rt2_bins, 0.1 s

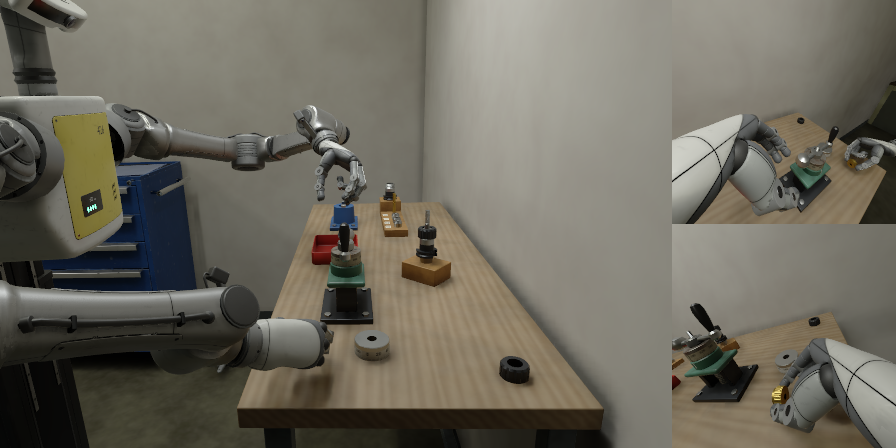R 523 -249 34, 17 80 -58, 98 -21 0, 12, tips 15 30 134, 16 69 135, 7 47 72, -11 44 64. L 594 59 204, -30 -58 -76, -89 46 0, 45, tips 14 -20 134, 25 -81 135, 6 -81 135, -11 -43 71. Camera 523 -889 413, 7 96 -28, 100 -9 -3

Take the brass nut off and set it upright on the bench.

0 127 128 130 116 130 128 255 128 128 128 128 128 128 128 128 127 128 128 126 128 128 128 128 128 128 145 128 128 128 128 128 128 128 128 128 128 128 128
